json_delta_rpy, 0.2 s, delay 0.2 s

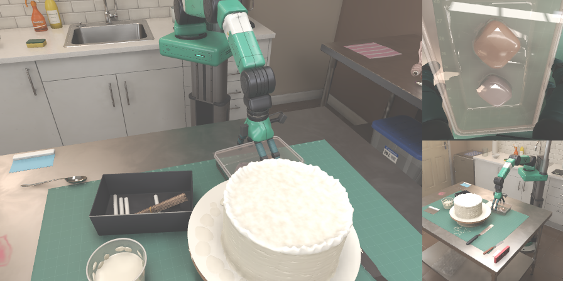R 499 504 44, -1 9 -100, 62 78 6, 126, tips 18 -82 141, 18 85 140, -18 86 139, -18 -83 140. Camera 1219 745 638, -72 -40 -57, -49 87 0

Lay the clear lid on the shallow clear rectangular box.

{"arm": {"thumb": {"thumb_x": 0.0, "thumb_y": -2.4, "thumb_z": -1.2}, "index": {"index_x": 0.0, "index_y": 2.4, "index_z": -1.1}, "middle": {"middle_x": 0.0, "middle_y": 2.4, "middle_z": -1.2}, "ring": {"ring_x": 0.0, "ring_y": -2.5, "ring_z": -1.4}}}
